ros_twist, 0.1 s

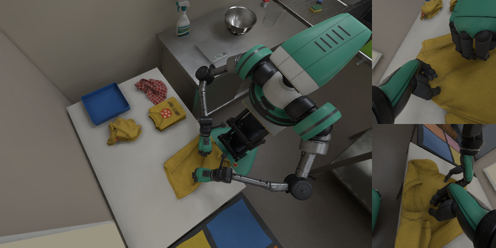R 410 -22 846, 0 0 -100, 47 88 -1, 10, tips 15 34 124, 21 59 125, 4 59 125, -12 60 121, -27 62 109. L 519 82 838, -1 0 -100, -71 70 1, 26, tips 15 -26 124, 21 -67 126, 4 -67 125, -12 -68 122, -28 -70 109. Base. Camera 743 164 1916, -28 -34 -90, -83 55 5

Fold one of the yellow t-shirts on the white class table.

right_twist: {linear: {x: 0.000, y: 0.000, z: 0.000}, angular: {x: 0.00, y: 0.00, z: 0.00}}
right_gripper: {position: 0.010}
right_thumb: {thumb_x: 0.000, thumb_y: 0.000, thumb_z: 0.000}
right_index: {index_x: 0.000, index_y: 0.000, index_z: 0.000}
right_middle: {middle_x: 0.000, middle_y: 0.000, middle_z: 0.000}
right_ring: {ring_x: 0.000, ring_y: 0.000, ring_z: 0.000}
right_little: {little_x: 0.000, little_y: 0.000, little_z: 0.000}
left_twist: {linear: {x: 0.000, y: 0.000, z: -0.014}, angular: {x: 0.00, y: 0.00, z: 0.00}}
left_gripper: {position: 0.026}
left_thumb: {thumb_x: 0.000, thumb_y: 0.000, thumb_z: 0.000}
left_index: {index_x: 0.000, index_y: 0.000, index_z: 0.000}
left_middle: {middle_x: 0.000, middle_y: 0.000, middle_z: 0.000}
left_ring: {ring_x: 0.000, ring_y: 0.000, ring_z: 0.000}
left_little: {little_x: 0.000, little_y: 0.000, little_z: 0.000}
cmd_vel: {linear: {x: 0.000, y: 0.000}, angular: {z: 0.00}}
